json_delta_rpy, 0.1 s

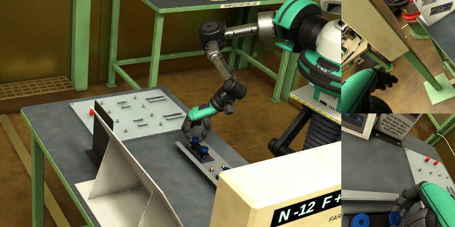R 474 -183 41, 0 1 -100, 74 -67 -1, 17, tips 13 30 123, 23 64 125, 6 61 124, -10 43 56, -22 42 51. L 352 480 229, 0 0 -100, -100 0 0, 96, tips 15 12 123, 21 -106 124, 4 -106 125, -13 -107 122, -28 -104 102. Base. Camera 1611 939 1018, -58 -65 -49, -78 62 11

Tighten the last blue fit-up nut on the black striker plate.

{"right": {"position": {"x": -0.1, "y": 0.5, "z": -0.1}, "rotation": {"roll": 0.0, "pitch": 0.1, "yaw": -2.5}, "grip": 0.02}}
